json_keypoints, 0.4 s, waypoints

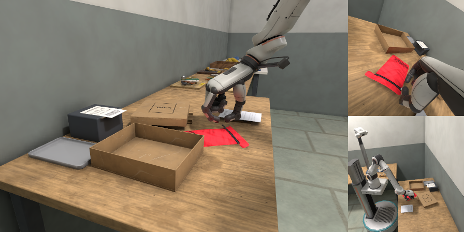R 565 -99 27, 3 2 -100, 71 70 4, 4, tips 24 48 155, 26 85 157, 8 62 105, -14 57 94, -30 55 84. Base. Camera 303 551 283, 54 -78 -33, -82 -57 1
{"arm": {"points": [561.5, -101.5, 146.6, 556.8, -107.7, 26.2, 574.0, -90.8, 27.1], "thumb": [24.0, 48.0, 154.7], "index": [25.7, 85.2, 156.7], "middle": [8.4, 61.7, 105.3], "ring": [-14.4, 57.1, 94.2], "little": [-30.4, 55.4, 84.5]}, "base": [0.0, 0.0, 0.000]}

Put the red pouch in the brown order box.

{"arm": {"points": [555.9, -104.7, 140.1, 551.4, -108.5, 19.6, 573.2, -98.0, 20.9], "thumb": [24.0, 48.5, 154.7], "index": [25.5, 85.2, 156.8], "middle": [8.8, 61.9, 104.9], "ring": [-14.4, 57.3, 94.0], "little": [-29.6, 55.3, 84.3]}, "base": [0.2, 0.0, 0.000]}
